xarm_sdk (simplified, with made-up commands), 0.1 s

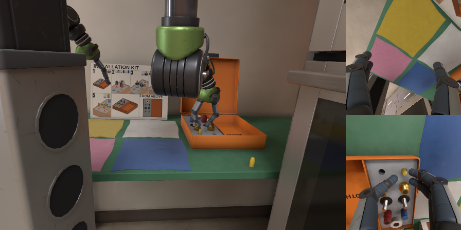R 464 -279 97, -9 11 -99, -37 92 13, 23, tips 0 -21 145, 12 19 146, -12 19 147. L 442 194 233, 0 0 -100, 70 -71 0, 126, tips 0 75 145, 12 -74 147, -12 -74 147. Base. Camera -312 -287 343, 95 16 -27, 18 -98 5
right.set_servo_cartesian([463.6, -279.1, 97.3, 172.4, -2.5, -158.0])
right.set_gripper_position(153)
right.move_thumb(0.0, -20.5, 145.4)
right.move_index(11.5, 19.5, 146.4)
right.move_middle(-11.5, 19.1, 146.9)
left.set_servo_cartesian([441.7, 193.8, 232.8, -179.9, -0.2, 44.8])
left.set_gripper_position(850)
left.move_thumb(0.0, 75.2, 145.4)
left.move_index(11.5, -74.1, 146.5)
left.move_middle(-11.5, -74.1, 146.5)
base.move(0.0, 0.0, 0.0)

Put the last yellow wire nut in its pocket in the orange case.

right.set_servo_cartesian([455.8, -294.2, 110.6, 175.1, -0.6, -163.0])
right.set_gripper_position(176)
right.move_thumb(0.0, -22.3, 145.5)
right.move_index(11.5, 21.2, 146.4)
right.move_middle(-11.5, 20.8, 146.9)
left.set_servo_cartesian([441.8, 193.6, 232.7, -179.9, -0.2, 44.8])
base.move(0.1, 0.1, 0.0)
